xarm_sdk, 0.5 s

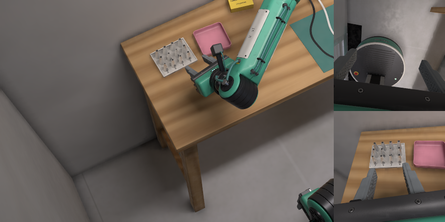R 533 -558 891, 13 -82 -55, -99 -16 1, 45. L 499 -37 929, 0 0 -100, 0 -100 0, 110. Camera 817 134 2186, -11 -42 -90, -90 43 -10
right.set_servo_cartesian([533.1, -558.0, 891.1, 178.9, -56.4, -79.8])
right.set_gripper_position(350)
left.set_servo_cartesian([499.4, -36.6, 928.8, -179.9, 0.1, 0.1])
left.set_gripper_position(850)

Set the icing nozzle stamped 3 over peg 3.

finish()
